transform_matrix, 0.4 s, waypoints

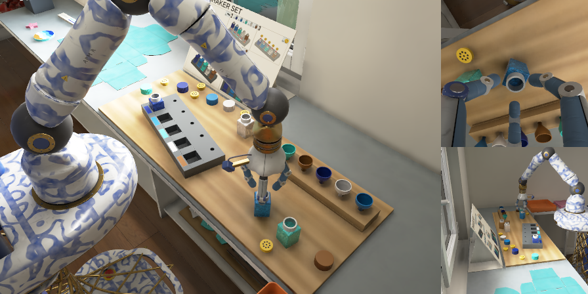R 409 -290 102, 1 -1 -100, 80 60 0, 47, tips 0 -32 147, 28 16 147, -27 16 146. Base. Camera -40 -661 798, 47 55 -69, 75 -66 -2
matrix: -0.604 0.797 0.010 0.409 0.797 0.604 -0.007 -0.290 -0.011 0.004 -1.000 0.102; gripper: 0.047; thumb: 0.000 -0.032 0.147; index: 0.028 0.016 0.147; middle: -0.027 0.016 0.146
base: 0.000 0.000 0.000

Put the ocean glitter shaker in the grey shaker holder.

matrix: -0.604 0.797 0.010 0.408 0.797 0.604 -0.007 -0.288 -0.011 0.004 -1.000 0.085
